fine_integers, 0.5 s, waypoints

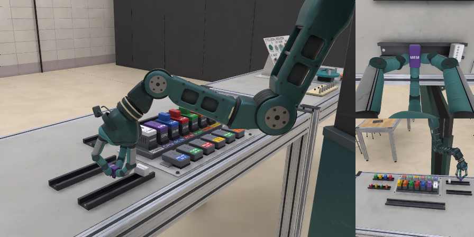R 225 452 867, 17 12 -98, 9 -99 -11, 14, tips 0 -17 151, 15 9 151, -9 5 149. Base. Camera -532 512 1245, 91 -26 -31, -27 -96 2
22491,45173,86730,-30100,-1150,-2725,1358,0,-1692,15090,1525,880,15111,-930,537,14877,0,0,0

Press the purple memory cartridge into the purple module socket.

31667,39687,92011,-30068,-1163,-2910,3236,0,1712,12682,-2483,-1524,11201,2375,-1366,11772,-4,0,1
